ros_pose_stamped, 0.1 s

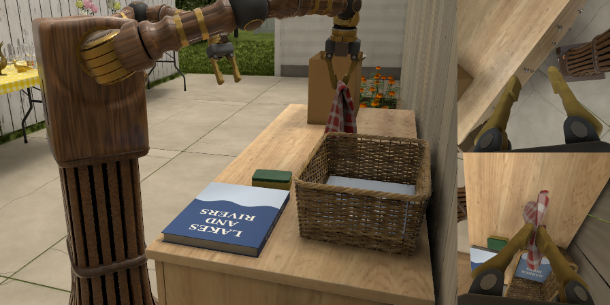R 634 -299 1047, 3 10 -99, 73 -68 -5, 3. L 494 111 1018, 6 -50 -87, -99 -12 0, 51. Camera -156 -1282 1279, 40 86 -32, 90 -43 -3
right_pose: {position: {x: 0.6345, y: -0.2989, z: 1.0472}, orientation: {x: -0.917, y: -0.395, z: -0.033, w: 0.040}}
right_gripper: {position: 0.0026}
left_pose: {position: {x: 0.4940, y: 0.1110, z: 1.0175}, orientation: {x: 0.723, y: -0.640, z: 0.194, w: 0.172}}
left_gripper: {position: 0.0511}

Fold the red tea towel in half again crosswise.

right_pose: {position: {x: 0.6346, y: -0.2995, z: 1.0474}, orientation: {x: -0.917, y: -0.395, z: -0.034, w: 0.039}}
right_gripper: {position: 0.0000}
